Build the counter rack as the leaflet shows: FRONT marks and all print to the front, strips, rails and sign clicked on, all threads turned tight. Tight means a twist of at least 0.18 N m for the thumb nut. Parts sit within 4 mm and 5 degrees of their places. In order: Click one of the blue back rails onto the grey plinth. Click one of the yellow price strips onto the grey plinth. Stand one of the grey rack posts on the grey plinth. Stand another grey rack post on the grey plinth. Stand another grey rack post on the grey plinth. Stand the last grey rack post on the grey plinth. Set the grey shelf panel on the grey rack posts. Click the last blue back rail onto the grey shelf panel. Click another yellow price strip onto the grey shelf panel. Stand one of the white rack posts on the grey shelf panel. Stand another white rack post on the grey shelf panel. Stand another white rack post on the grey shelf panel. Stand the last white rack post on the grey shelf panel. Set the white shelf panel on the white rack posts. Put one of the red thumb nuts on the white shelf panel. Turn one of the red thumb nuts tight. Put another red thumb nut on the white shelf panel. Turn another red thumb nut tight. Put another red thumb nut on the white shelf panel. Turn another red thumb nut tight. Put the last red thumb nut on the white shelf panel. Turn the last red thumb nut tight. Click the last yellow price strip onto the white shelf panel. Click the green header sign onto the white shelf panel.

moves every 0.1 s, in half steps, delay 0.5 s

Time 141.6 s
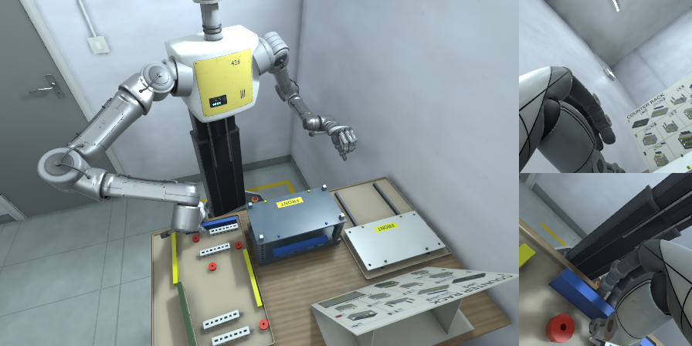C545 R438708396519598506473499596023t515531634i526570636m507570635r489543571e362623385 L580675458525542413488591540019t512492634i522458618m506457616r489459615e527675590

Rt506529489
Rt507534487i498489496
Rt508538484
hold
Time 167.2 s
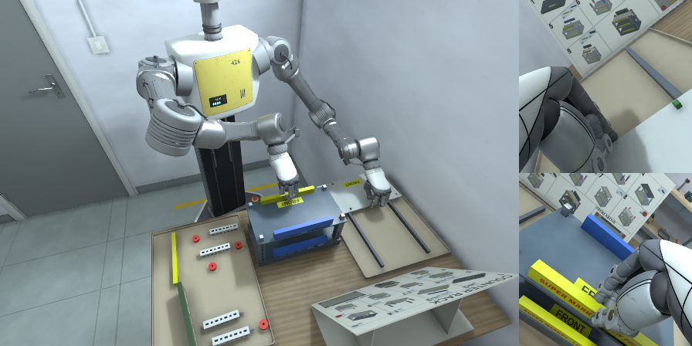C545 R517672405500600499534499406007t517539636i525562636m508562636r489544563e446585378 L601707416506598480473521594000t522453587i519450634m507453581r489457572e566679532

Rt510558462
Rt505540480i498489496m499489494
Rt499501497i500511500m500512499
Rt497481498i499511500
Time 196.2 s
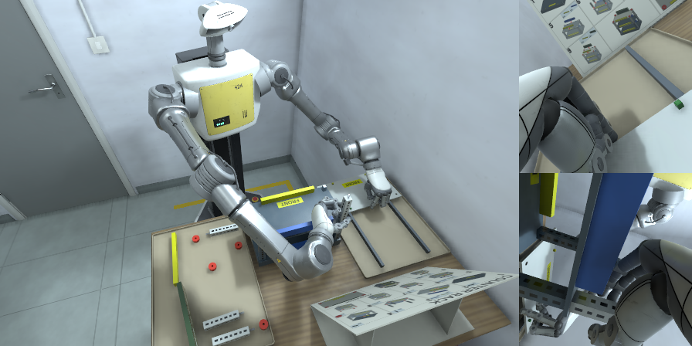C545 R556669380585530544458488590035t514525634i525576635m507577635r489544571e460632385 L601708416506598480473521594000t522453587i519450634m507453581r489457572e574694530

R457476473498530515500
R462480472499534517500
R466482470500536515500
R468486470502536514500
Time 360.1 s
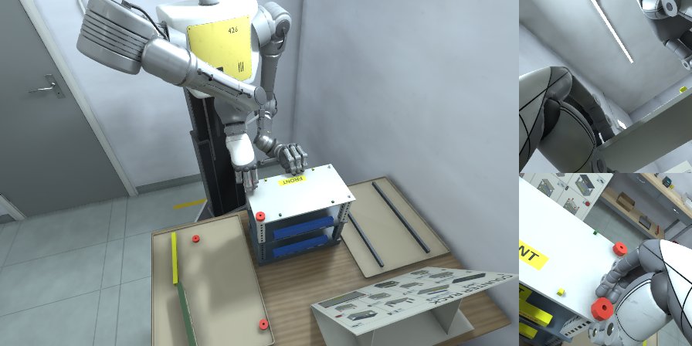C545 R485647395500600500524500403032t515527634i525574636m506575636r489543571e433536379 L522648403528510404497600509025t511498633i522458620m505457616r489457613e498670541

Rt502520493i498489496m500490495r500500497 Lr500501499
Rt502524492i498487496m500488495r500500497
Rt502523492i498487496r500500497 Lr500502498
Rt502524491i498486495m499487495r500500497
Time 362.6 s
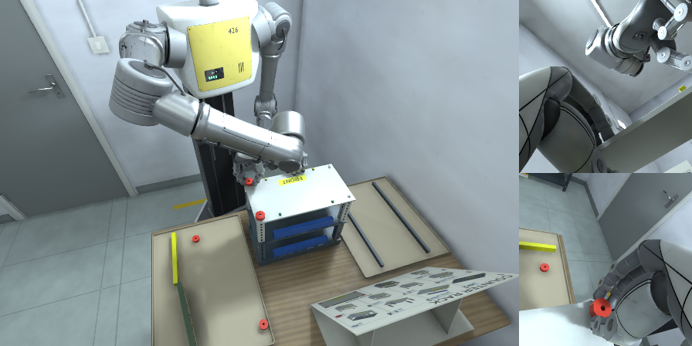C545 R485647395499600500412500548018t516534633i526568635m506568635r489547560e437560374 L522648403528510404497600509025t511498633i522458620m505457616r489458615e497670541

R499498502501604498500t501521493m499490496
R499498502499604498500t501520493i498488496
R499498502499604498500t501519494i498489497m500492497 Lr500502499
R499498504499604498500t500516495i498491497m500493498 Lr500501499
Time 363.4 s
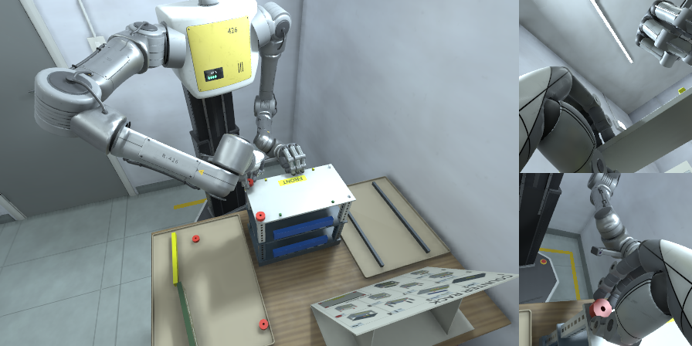C545 R485647394499600500543501590017t516534634i526567635m506567635r489547560e403563370 L521648403528510404498600509025t511498633i522458620m505457616r489459615e498670541

R501498504t500512497m500495498 Lr500500501
Rt500513496i498493498
Rt500513497 Lr500501502
Rt500512497m500496499 Lr500501502
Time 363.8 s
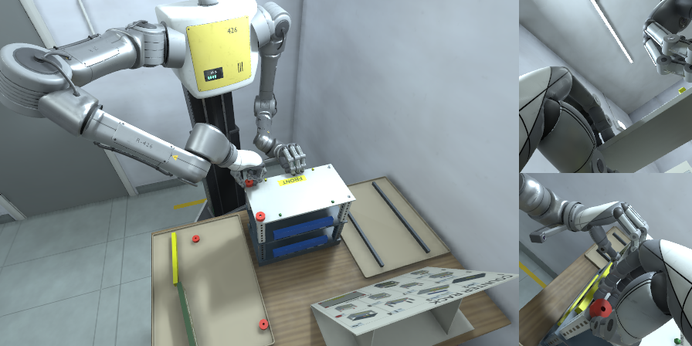C545 R484647394499600501593500537018t516533634i526567635m506567635r489547560e391553373 L521648403528510404498600509025t511498633i522458620m505457616r489459614e498670541

Rt500509498i499495499m500497499 Lr500501501
Rt500503499i500498499m500499499 Lr500501500
R501496504500494500500t500499500i500500499m500500499 Lr500501498
R501496504500478500500i500501500 Lr500501496
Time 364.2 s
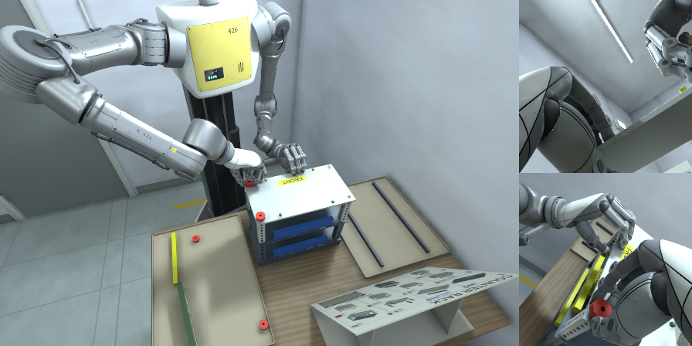C545 R484647394500600501596500528018t516533634i526567635m506567635r489547560e393547374 L522648403528510404497600509025t511498633i522458620m505457616r489458615e498671541

R501494504500458500500t500499500m500501500 Lr500500496
R501496502498428501500i500501500 Lr500500496
R501496504500404500500t500498499i500503500m500503500
R503496503500392500500t499494500i500506500m500507500r500499503 Lr501501501
R506496505500390500500r500497507e586532487 Lr501501503
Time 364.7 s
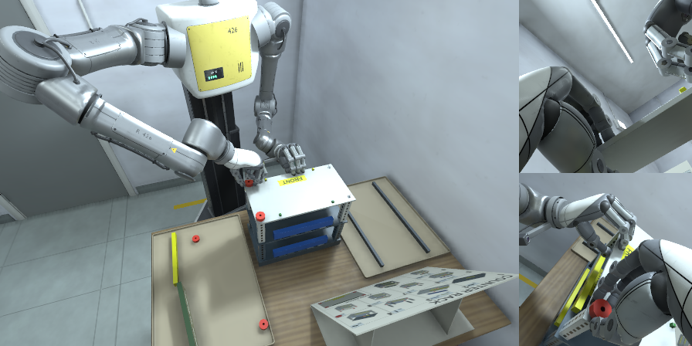C545 R484647394500600501596500529020t516532634i526568635m506568635r489547560e392547374 L522648403528510404497600509025t511498633i522458620m505457616r489459616e497670541

R506496505501390502500t500497500m500503500r500497507 Lr501503502
R504496505501388502500i499501500r500498507 Lr500503502
R502498506499388502500t500501500
R501498504497390503500r500500503e610488511
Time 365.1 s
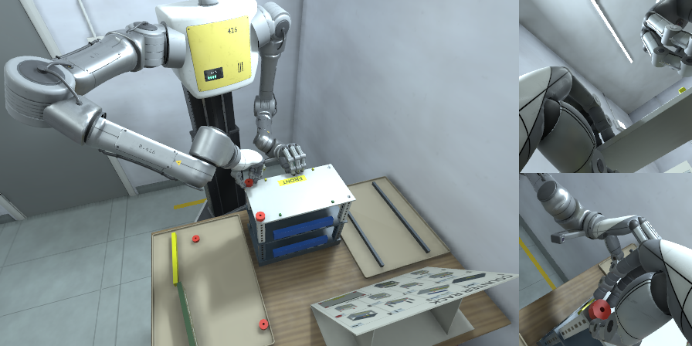C545 R484646394500600500571500570023t515530634i526570635m506570635r489547560e392560371 L521648403528510404498600509025t511498633i522458620m505457616r489458612e498670541

R501498504496390501500 Lr500502497
R501498504499390502500 Lr500500496
R501498504497388503500 Lr500499497
R501498504496390501500 Lr500499497
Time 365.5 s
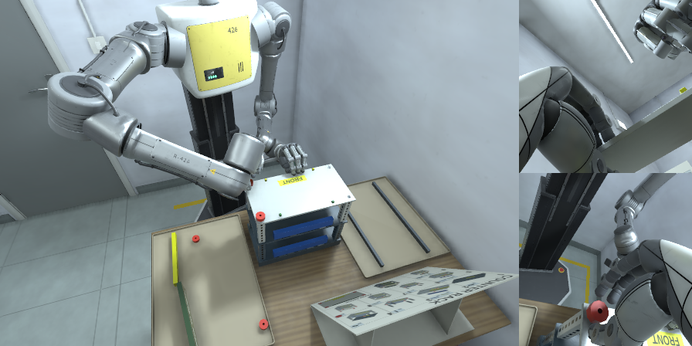C545 R485645395501600501499499600033t515526634i526575636m506576635r489544568e410565370 L522648403528510405498600509025t511498633i522458620m505457616r489459616e497670541

R499500502496390501500e559464522 Lr500500497
R497500503496388501500 Lr500501498
R499500502496388501500 Lr500501501
R499500502498390501500 Lr500501503
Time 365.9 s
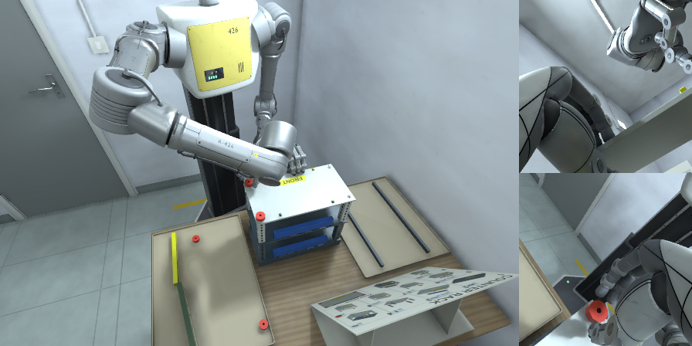C545 R485645395501600501427500569033t515526634i525575636m506575635r489544571e429563372 L522648403528510405498600509025t511498633i522458620m505457616r489459616e497671541

R498500501498390499500 Lr500502503
R496502501498390499500e499452511 Lr500502502
R496500501498390501500 Lr500502501
R498500501498390501500 Lr500501499
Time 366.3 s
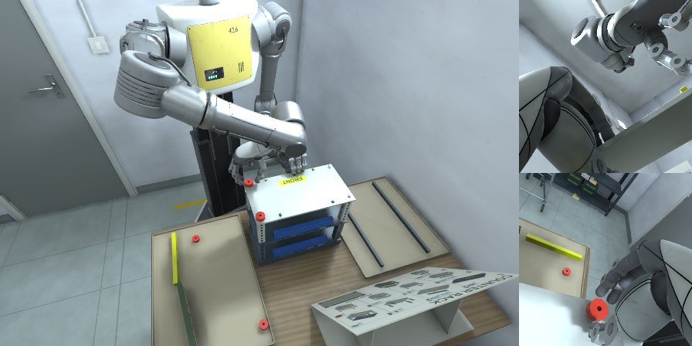C545 R485646395501600501400501495033t515526634i525575636m506575635r489544571e441556376 L522648403528510404497600509025t511498633i522458620m505457616r489458612e498670541

R498500501498390499500 Lr500501497
R498500501499398498500 Lr500500497
R496498501500434500500 Lr500499497
Lr500499497
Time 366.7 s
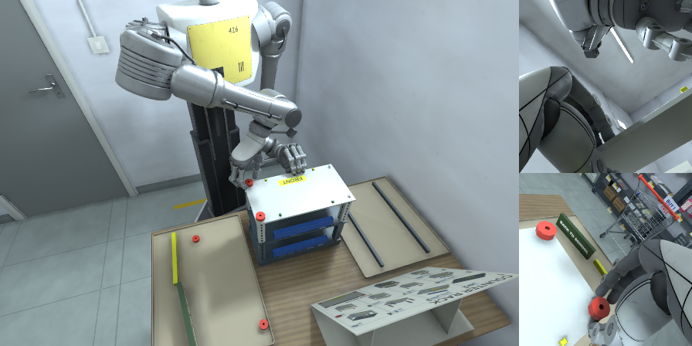C545 R485646395501600501434501425033t515526634i525575636m506575635r489544571e443548379 L522648403528510404497600509025t511498633i522458620m505457616r489459616e498670541

hold
R503498503 Lr500500501
Lr500501502
Lr500501502
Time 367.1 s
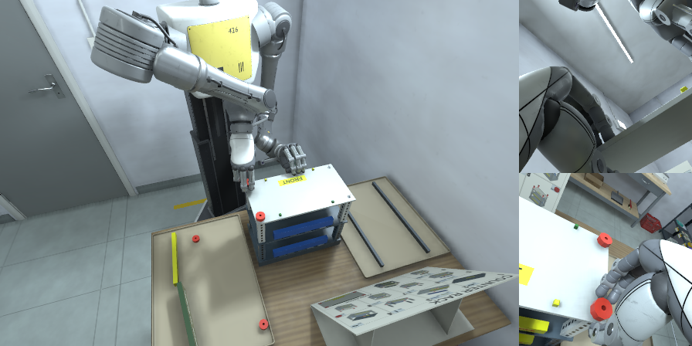C545 R485647395500600500506500400033t515526634i525575636m506575635r489544571e435540378 L522648403528510404497600509025t511498633i522458620m505457616r489459615e498670541

hold
R498500501 Lr500501501
hold
Lr500501500
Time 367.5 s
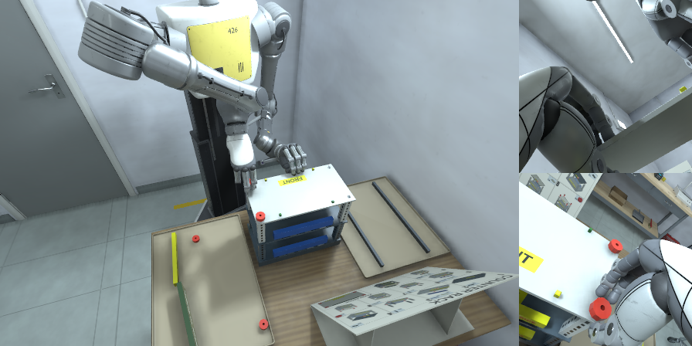C545 R484647395500600500517500402033t515526634i525575636m506575635r489544571e433539378 L522648403528510404497600509025t511498633i522458620m505457616r489458613e498670541

Lr500501499
Lr500501498
Rt500503500i500496500m500497500 Lr500501497
Rt501504500i500494500m500496500
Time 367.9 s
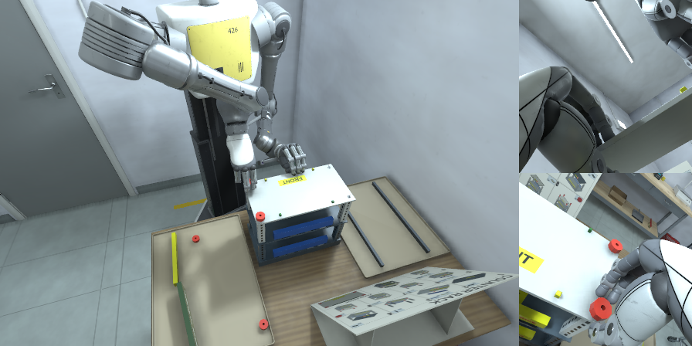C545 R484647395500600500517500401033t515526634i525575636m506575635r489544571e433539378 L522648403528510404497600509025t511498633i522458620m505457616r489458615e498670541

Rt501504500m500496500
Rt501504500i500495500m501495500
Ri500499499m501496500 Lr501501500
Rt500499500i500498499m500501500 Lr501501501
Rt500508497i499494498m499497498r500500499 Lr500501502
Rt501518494i499489497m499492496r500500497
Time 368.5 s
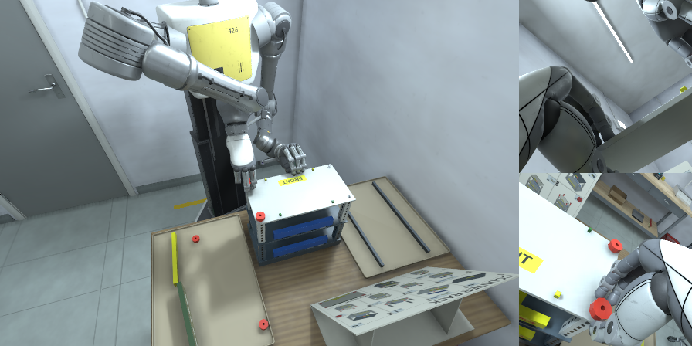C545 R484647395500600500517500401026t515529634i525571636m506572635r489544571e433539378 L522648403528510404497600509025t511498633i522458620m505457616r489458614e498670541

Rt501516495m500493497 Lr500502500
Rt501516495i498488497m500494498r500500497 Lr500502499
Rt501518495m500493498r500500497 Lr499502497
Rt501519494i498487496r500500497 Lr499501496
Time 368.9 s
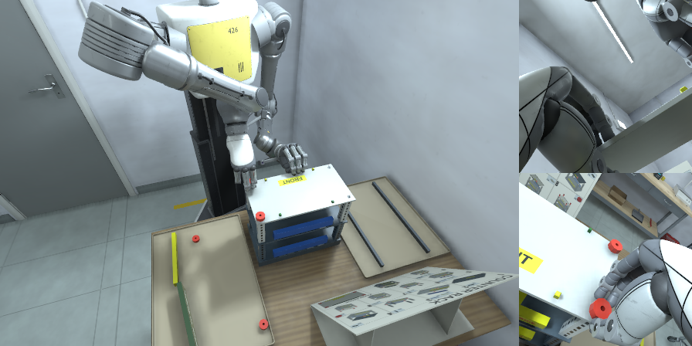C545 R484647395500600500517500401022t515531634i526570635m507570635r489544571e433539378 L522648403528510404498600509025t511498633i522458620m505457616r489458615e498670541

R499498502500506500500t501520493m500492497r500500497
R499498502500518500500t501520494i498486496r500501497 Lr500501496
R501498504500544500500t501519494i498487496m500493497r500501497e530512504
R501498504500580500500t501518494r500501497 Lr500501499
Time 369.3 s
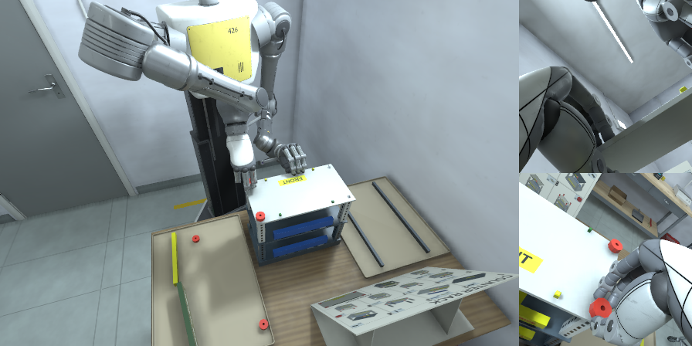C545 R484647395500600500517500401018t516534633i526569635m507567634r489544567e433539378 L522648403528510404498600509025t511498633i522458620m505457616r489459616e497670541

R501498504500604500500t501517494i498488496r500501498 Lr501501502
R501498504500612500500t501518494i497488496 Lr501501503
R501500504500612500500t501518494r500502499e527546498 Lr501502503
R501498502501612502500t501517494 Lr500502502
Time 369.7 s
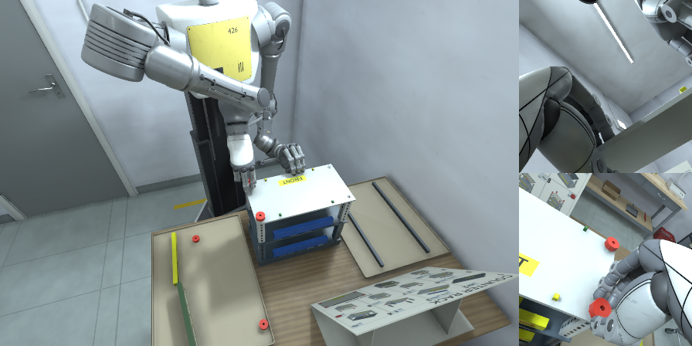C545 R484647395500600500508500400018t516534634i526568636m507567634r489544563e433540378 L522648403528510404497600509025t511498633i522458620m505456616r488459612e498670541

R501498502501614502500t501517495m499494498
R499500502500612500500t501516495i498488496 Lr500502498
R499498502499612498500t501516495 Lr500501496
R499498502501612498500t501516495m500495498e461534482 Lr500499497
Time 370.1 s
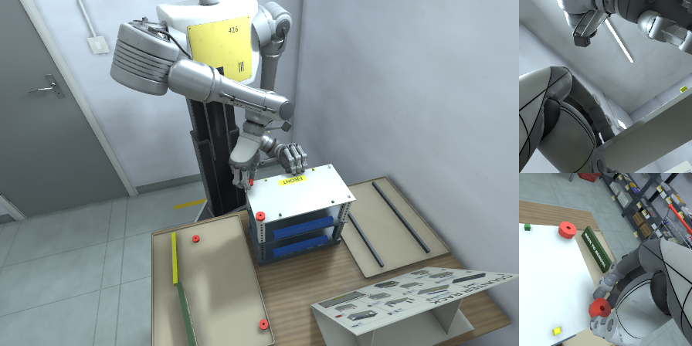C545 R484647395501600500439500421018t516534634i526568636m507567634r489546561e442547378 L522648403528510404497600509025t511498633i522458620m505457616r489458615e498670541

R498498501502612499500t501516495i498489497 Lr500498497
R498498501500612500500t501516495 Lr500499497
R498500501500612500500t501516495 Lr500500498
R498498501499610498500t501515495m500496498 Lr500501501
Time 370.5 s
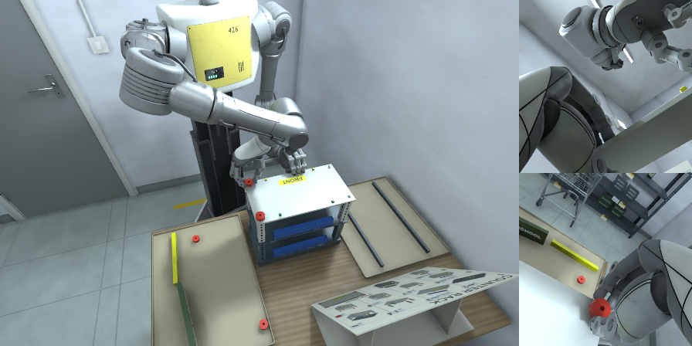C545 R485647395500600499400500491018t516534634i526568636m506567634r489547560e443557377 L522648403528510404497600509025t511498633i522458620m505457616r489459617e498670541

R498498501501612498500t501514496
R497498503501612498500t501514496i498490497e401508490 Lr500501502
R497498503499612498500t501514496m500496499
R497498503499612498500t501514496 Lr500502501
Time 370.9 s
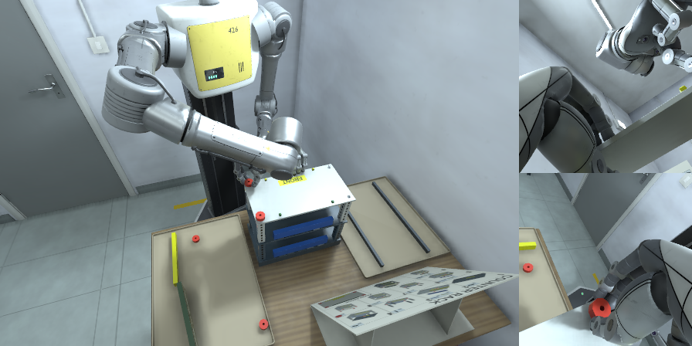C545 R485647395499600499426500567018t516534634i526568636m507567634r489547560e433563373 L522648403528510404497600509025t511498633i522458620m505457616r489457613e498670541

R497498503499612498500t501514496 Lr500502500
R497500503499612498500t501514496
R497500505499610496500t501514496 Lr500502498
R499500504497608497500t501513496m500497499e469422515 Lr500501497
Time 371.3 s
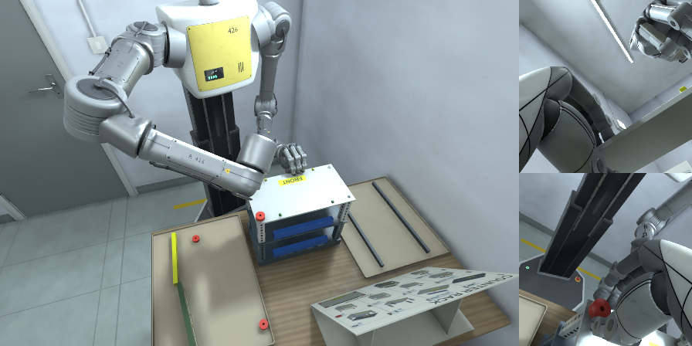C545 R485647394499600500498500600018t516533634i526568636m507567634r489547560e414566370 L522648403528510404497600509025t511498633i522458620m505457616r489458615e498670541

R499498504499586498500t501513496
R500498506499544498500t501513496 Lr500500497
Rt501514496
Rt501512497i499491497 Lr500500499
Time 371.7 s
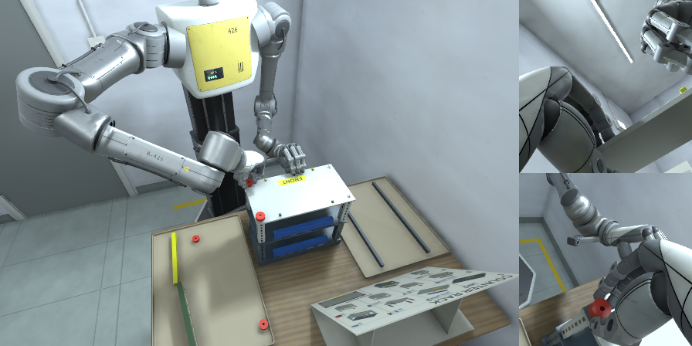C545 R484647394498600501572501570018t516533634i526568636m507567635r489547560e394563371 L521648403528510404498600509025t511498633i522458620m505457616r489459616e498670541

Rt500510497i499492497m500498499 Lr500501501
Rt500510497 Lr500501503
Rt500508498i499493498m500499499 Lr500502502
R501496504500498500500t500503499i499497499m500499500 Lr500502503
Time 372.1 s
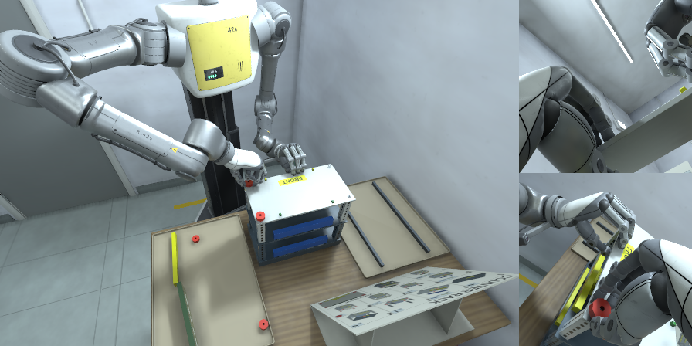C545 R484647394499600501596500527018t516533634i526568636m507567635r489547560e392548373 L522648403528510404497600509025t511498633i522458620m505457616r489458613e498670541

R501496504500496500500t500499500i500500501m500500501 Lr500502501
R499496504500482500500i500501500m500501500 Lr500501499
R499494504500462500500 Lr500500497
R501496502500434500500t500499500i500501500m500501500 Lr500498498
R501496502500410500500t500498500i500502500m500502500 Lr500497498
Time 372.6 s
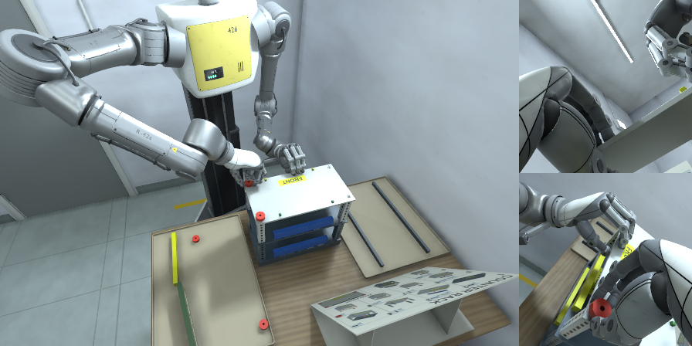C545 R484647394500600501596500528019t516533634i526568635m507567634r489547560e392548374 L522648403528510404497600509025t511498633i522458620m505457616r489459616e498670541

R503496503500398500500t499495500i500506500m500506500r500499502 Lr500498498
R504496505500394500500m500507499r500497506 Lr500500499
R504496507500392500500m500504500r500497507 Lr500502500
R504496505498392501500r500498507e605504496 Lr500502501
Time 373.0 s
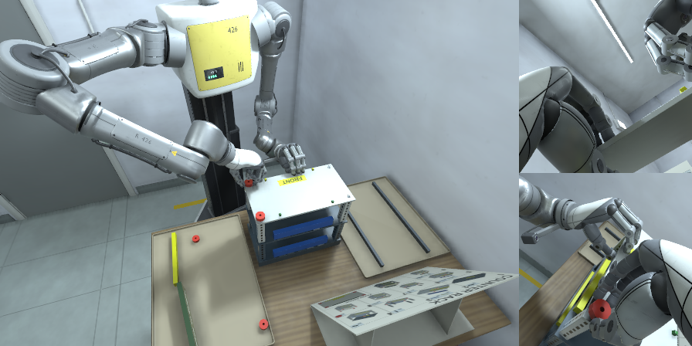C545 R484646394499600501591500541022t515531634i526570636m507569635r489547560e389553373 L522648403528510404497600509025t511498633i522458620m505457616r489459616e498670541

R503496503498392501500i499500500r500499505
R501498504499394502500
R501500504497394503500r500500502 Lr500501500
R501500504497392503500
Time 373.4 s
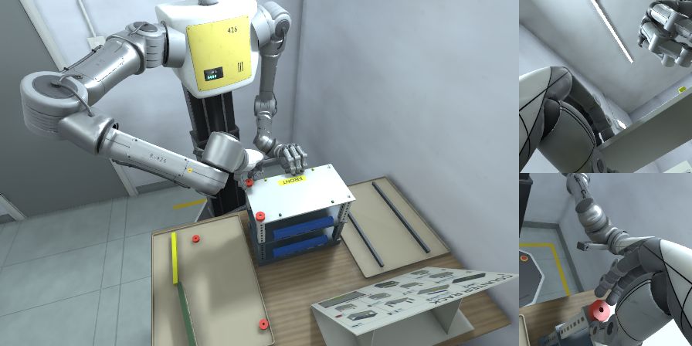C545 R484646394500600500544500590031t515527634i526575636m507574635r489545563e398565370 L522648403528510404497600509025t511498633i522458620m505457616r489457614e498670541

R501498504496392501500 Lr500501500
R501498504496392501500
R499500502496392501500e567468522 Lr500501499
R499500502496392501500
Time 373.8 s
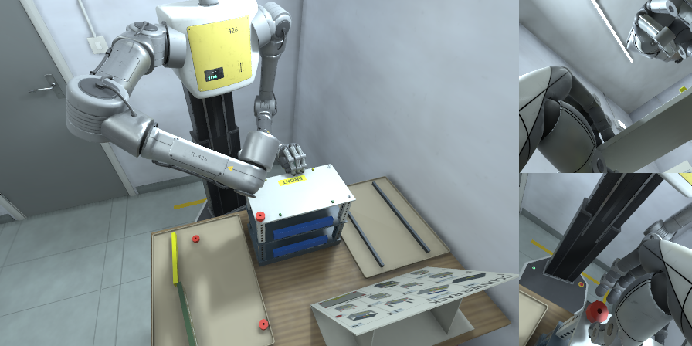C545 R485645395501600501468499595033t515526634i526576636m507576635r489543570e418566370 L522648403528510404497600509025t511498633i522458620m505457616r489458615e497670541

R499500502496392501500 Lr500501498
R499500502496392499500
R498500501498392499500 Lr501501498
R496500499498392499500e505456511
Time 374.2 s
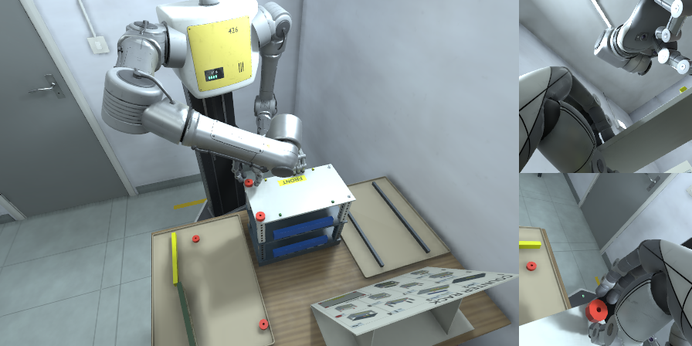C545 R485646395501600501411500545033t515526634i525576636m507576635r489543571e434563373 L522648403528510404497600509025t511498633i522458620m505457616r489459615e497670541

R496500499498392501500 Lr501502499
R498500501498394501500 Lr500502500
R499500502498394501500e471456500 Lr500503500
R498500501499396498500
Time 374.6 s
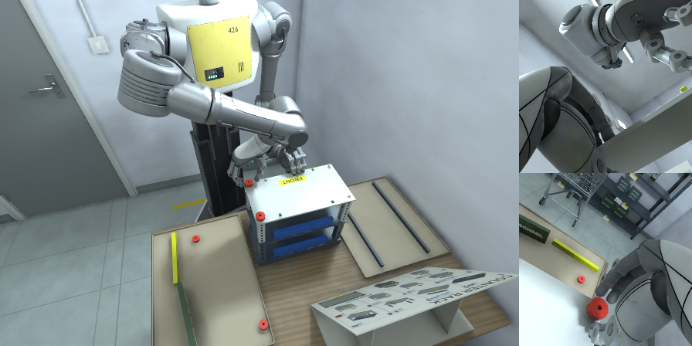C545 R485646395500600501402500479033t515526634i525576636m507576635r489543571e442556377 L522648403528510404497600509025t511498633i522458620m505457616r489459614e498670541

R496498501499428498500
R497498503500470500500 Lr500502498
R501500502500494500500
Lr499501497
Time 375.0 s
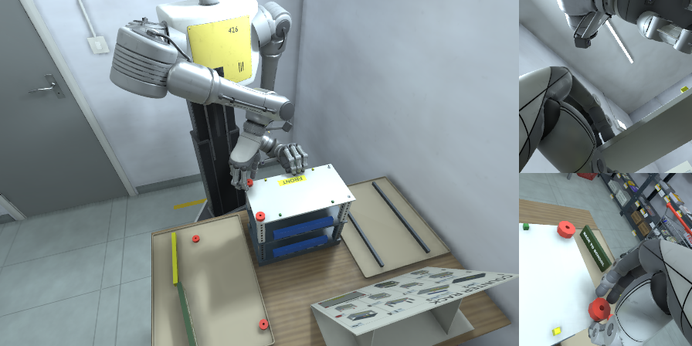C545 R484647395500600500454500411033t515526634i525576636m507576635r489543571e441547378 L522648403528509404498600509025t511498633i522458620m505457616r489458615e498670541

R501498502 Lr499500497
Rt500501500i500496499m500498500
R501498502t501504500i500494499m500496500 Lr500500498
Ri500494500 Lr500501500
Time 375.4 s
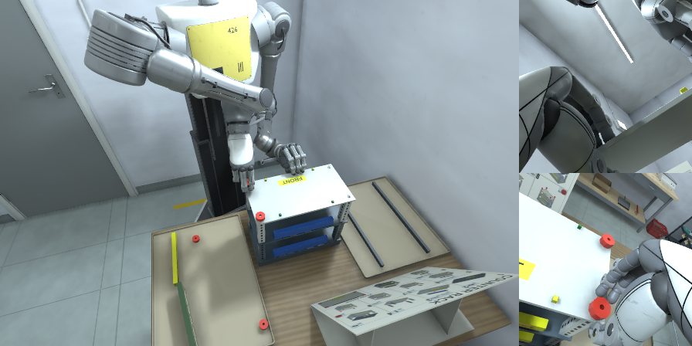C545 R484647395500600500505500400033t515526634i525576636m507576635r489543571e434541377 L521648403528510404498600509025t511498633i522458620m505457616r489459615e498670541

R501498502500502500500m500496500 Lr501501502
R501498502500506500500t500503500i500497500m500496500 Lr501501503
R499498502500516500500m500496501 Lr501502503
R499500502500534500500t500503501 Lr500502502
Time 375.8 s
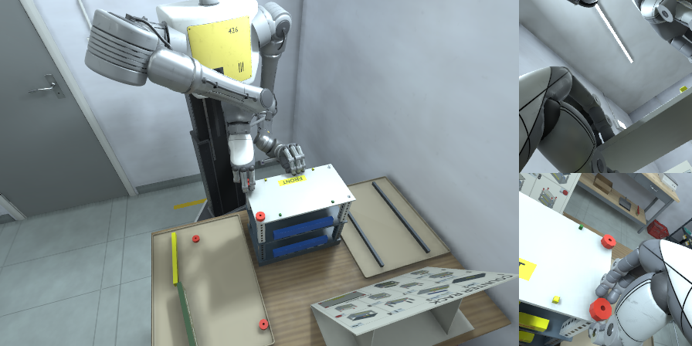C545 R484647395500600500505500400032t515526634i525575636m507575635r489543571e434541377 L522648403528510404497600509025t511498633i522458620m505457616r488458613e498670541

R501500504500566500500t500505499i499496499m500497499 Lr500502500
R501500504500594500500t501517494i499491497m499491495r500500497e540536503 Lr500501496
R501500504500608500500t502525491i498487496m499487494 Lr500499497
R501498504500610500500t502522492i498488496r500500497 Lr500498498
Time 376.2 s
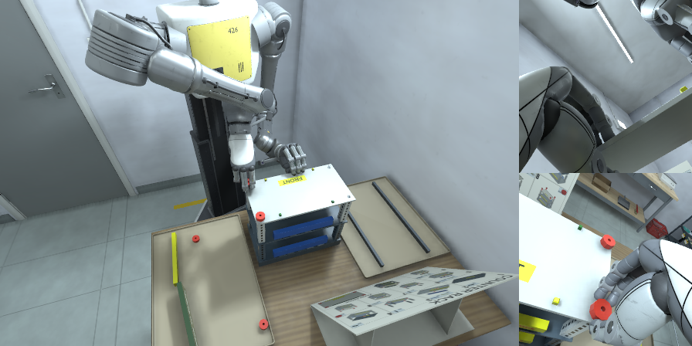C545 R485647395500600500503500400023t515530634i526569636m507570635r489543571e434542378 L522648403528510404497600509025t511498633i522458620m505457616r489458615e498670541

R501498504501610502500t502524491i498487496m500487494r500500497 Lr500499497
R499498502500608500500t502523491r500500497 Lr500500497
R499498502500608500500t501522492i498488496m500488494r500500497e486540489 Lr500501499
R501498502500608500500t501520493i497489496m499488495r500501497 Lr500501501
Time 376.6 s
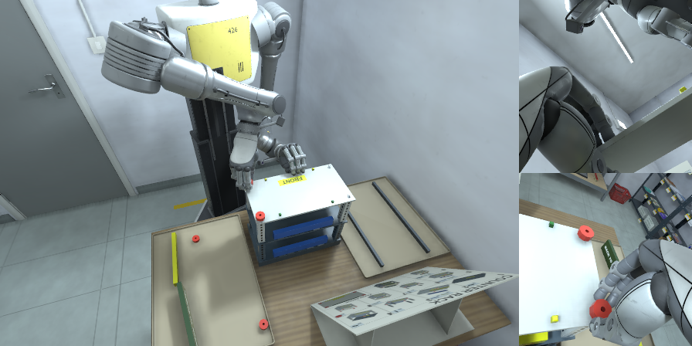C545 R484647395501600500460501408019t516533634i526567635m507569635r489543571e440547378 L522648403528510405497600509025t511498633i522458620m505457616r489459617e497670541

R501498502500608500500t501518494i497490497m499490496r500501497 Lr500501502
R500498500501608498500t501517494i498491497r500501497 Lr500502503
R498498501501608498500t501516495m500491496 Lr500503502
R499498502500608500500t500515495i499491497r500501498 Lr500503501
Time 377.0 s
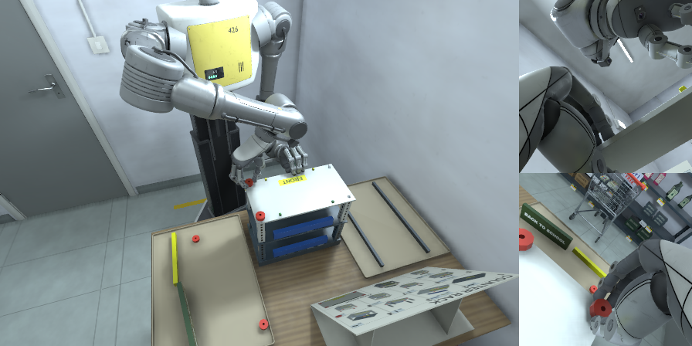C545 R485647395500600499406500466017t516534633i526567635m507568635r489543566e443556377 L522648403528510404497600509025t511498633i522458620m505457616r489457613e498670541

R501498502500608500500t500515495i498492497e422514484 Lr500502499
R501498502499610498500t500515495r500502499 Lr500502496
R499498502499610498500t500517494i498491497 Lr500500497
R498498501501608498500t501521492i498489496m500489495 Lr500498497
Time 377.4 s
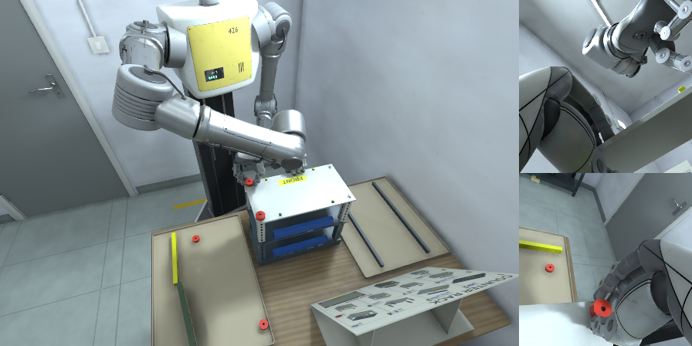C545 R485647395500600499410500543018t516534633i526567635m506568635r489544563e435564374 L522648403528510404497600509025t511498633i522458620m505457616r489458615e497670541

R499498502501608498500t501525491i498487496m500487494 Lr500498497
R499498502499608498500t502526490 Lr500499497
R499498502499610498500t501526490 Lr500501500
R499498502499608498500t501524491e427456513 Lr500501502
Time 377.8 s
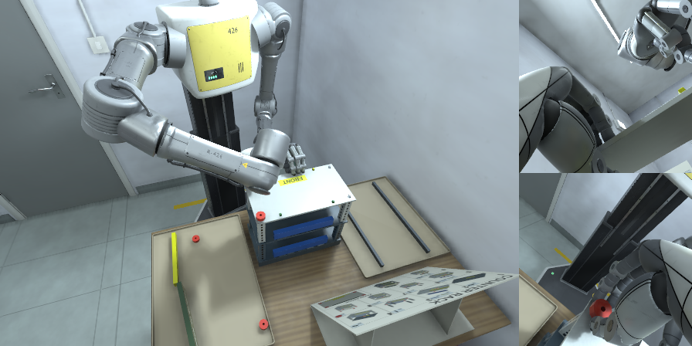C545 R485647394499600499467500594018t516533633i526567635m506568635r489546561e419567370 L522648403528510404498600509025t511498633i522458620m505457616r489459617e497671541

R499498504499604498500t501522492i498489496m499488495
R501498504498592499500t501520493i498490496m499489495
R502498506499554498500t500519494i498491497m499490496
R502498506499518498500t500518494
